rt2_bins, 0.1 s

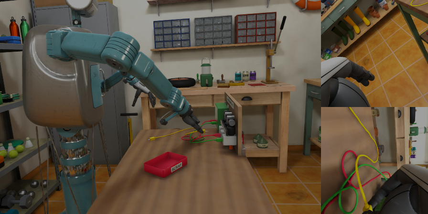R 589 -181 53, 64 -8 -77, 12 99 -1, 1, tips 16 36 124, 16 59 126, 7 45 62. L 341 285 87, -11 0 -99, -99 0 11, 96, tips 15 12 123, 21 -106 124, 4 -106 125. Base. Camera 394 -1218 371, 3 98 -20, 100 -4 -6

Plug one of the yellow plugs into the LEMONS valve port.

0 131 127 128 128 128 128 255 128 128 128 128 128 128 128 128 128 128 128 128 128 128 128 0 128 128 128 128 128 128 128 128 128 128 128 128
